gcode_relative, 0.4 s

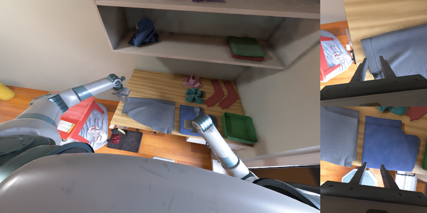R 422 -147 922, 26 0 -97, 0 -100 0, 50. L 597 400 875, 7 0 -100, 2 -100 0, 44. Base. Head 10 58. Camera 122 13 1641, 52 9 -85, 17 -98 0

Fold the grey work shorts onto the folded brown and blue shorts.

T2 G91 G1 X-2.4 Y1.0 Z-29.5 A0.0 B1.7 C2.1 S44.0
